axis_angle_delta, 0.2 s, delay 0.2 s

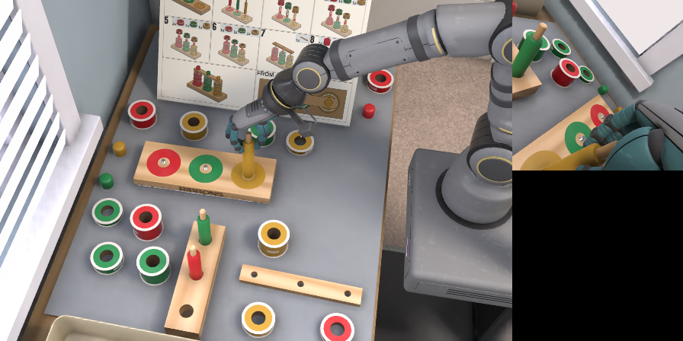R 496 21 895, -1 0 -100, 98 17 -1, 15, tips 13 26 104, 20 53 106, 5 52 105. Base. Camera 385 718 1848, 8 -56 -83, -99 -16 2

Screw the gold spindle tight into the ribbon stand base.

position: 0.0 0.2 0.1; rotation: 0.00 -0.02 -1.00 35.5; gripper: 0.0; thumb: 0.1 1.2 -0.4; index: 0.0 -0.6 -0.2; middle: 0.0 -0.6 -0.2
base: 0.0 0.0 0.0
